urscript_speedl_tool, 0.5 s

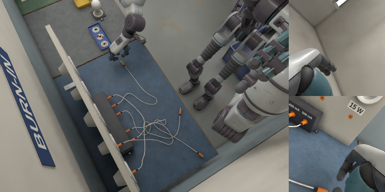R -124 1169 684, 0 100 -1, -89 0 -46, 7, tips 24 39 133, 26 78 135, 9 55 93. L 204 375 179, -79 27 -55, 22 96 15, 119, tips 21 14 152, 30 -130 154, 6 -130 154. Base. Camera 2021, 2 94 35, 100 -2 0

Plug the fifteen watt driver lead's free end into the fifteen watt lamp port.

speedl(in_tool([0.010, -0.005, 0.010, 0.01, -0.01, 0.02]), a=5) # right
rq_move(240) # right
set_thumb([0.000, 0.000, 0.000]) # right
set_index([0.000, 0.000, 0.000]) # right
set_middle([0.000, 0.000, 0.000]) # right
speedl(in_tool([0.000, 0.000, 0.000, 0.00, 0.00, 0.00]), a=5) # left
rq_move(0) # left
set_thumb([0.000, 0.000, 0.000]) # left
set_index([0.000, 0.000, 0.000]) # left
set_middle([0.000, 0.000, 0.000]) # left
set_base([0.000, 0.000, 0.000])
